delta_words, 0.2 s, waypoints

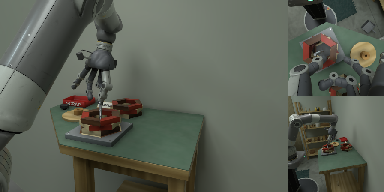R -183 215 810, -19 97 -16, -66 0 75, 52, tips 0 -41 176, 30 126 155, 0 34 178, -30 -25 119. Camera 336, 0 25 97, 100 -1 0

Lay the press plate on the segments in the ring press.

R left 29 up 1 away 30 tipaway 3 ccw 9 tipright 3 open 1t500500500i500500501m500500500r500500500
